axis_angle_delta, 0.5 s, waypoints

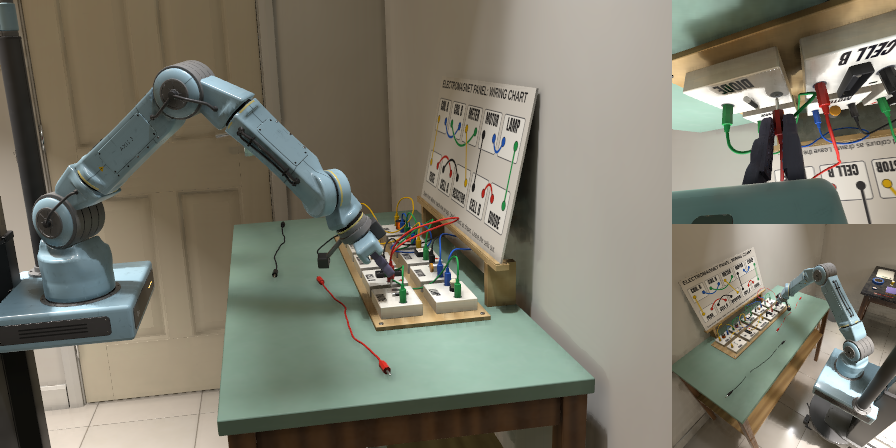R 700 -220 880, 58 -2 -82, 4 100 1, 11. Base. Camera 468 -1476 1304, 11 96 -25, 99 -12 -6

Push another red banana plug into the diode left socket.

position: 0.8 -0.1 -0.7; rotation: 0.22 0.90 0.37 0.8; gripper: 0.0
base: 0.0 0.0 0.0
